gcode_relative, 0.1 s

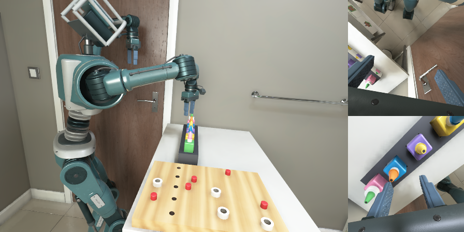R 522 -92 181, 1 0 -100, -89 -46 -1, 48. L 266 147 427, 0 0 -100, 0 100 0, 110. Base. Camera -46 -980 479, 45 84 -29, 89 -45 7

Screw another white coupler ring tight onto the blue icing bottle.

T1 G91 G1 X-11.6 Y-11.9 Z-2.4 A-0.2 B0.1 C4.1 S48.3
